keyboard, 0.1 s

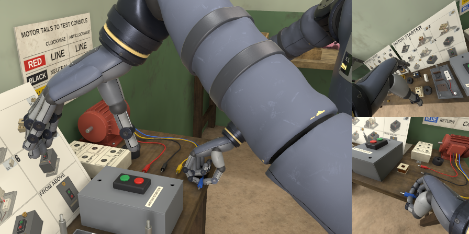R 65 498 727, -15 87 -48, -95 0 30, 0, tips 18 36 106, 19 57 107, 6 43 67, -10 41 60, -21 40 54. L -114 208 401, 0 100 0, 100 0 -3, 96, tips 15 12 123, 21 -106 124, 4 -106 125, -13 -107 122, -28 -104 102. Base. Camera 1275, 0 39 92, 100 -1 0

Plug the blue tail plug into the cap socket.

R> r3 w1
